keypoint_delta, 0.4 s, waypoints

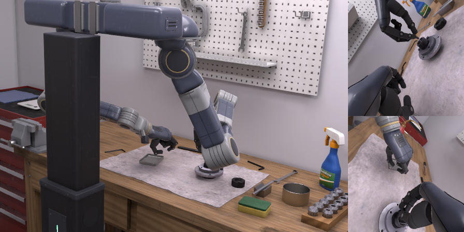R 135 558 1625, 8 100 4, -56 2 83, 0, tips 15 37 124, 24 52 125, 6 53 125, -10 41 59, -22 40 53. L -8 606 1702, 15 91 39, -92 27 -28, 8, tips 17 -31 106, 18 -64 107, 7 -44 74, -10 -40 66, -21 -39 59. Base. Camera 677, 1 26 97, 100 -4 0

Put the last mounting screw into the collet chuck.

R490526499508499507512499498t500505499i499497499m500497499r500500500l501500501 L500500500496501499504499501t500500500i500500500m500500500r500500500l500500500 B500500500
